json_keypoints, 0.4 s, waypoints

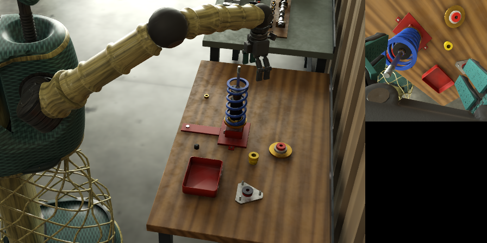R 845 -46 345, 0 0 -100, 15 -99 1, 112. Base. Camera 279 -1698 1490, 13 77 -63, 98 -17 0
{"arm": {"points": [844.5, -45.0, 465.1, 835.3, 19.5, 344.7, 854.9, -110.6, 345.4]}, "base": [0.0, 0.0, 0.000]}

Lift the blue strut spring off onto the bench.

{"arm": {"points": [798.5, -1.7, 424.2, 788.3, 63.2, 304.1, 808.1, -67.3, 304.4]}, "base": [0.1, 0.0, 0.000]}
